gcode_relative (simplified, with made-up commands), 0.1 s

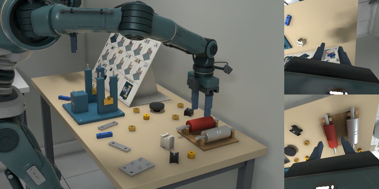R 527 -406 84, 0 0 -100, -1 -100 0, 58. L 332 286 157, -1 0 -100, 41 91 -1, 44. Base. Camera -207 -1340 576, 45 82 -35, 88 -48 1

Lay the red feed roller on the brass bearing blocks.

T1 G91 G1 X0.7 Y0.7 Z-9.0 A0.0 B0.0 C0.5 S58.0
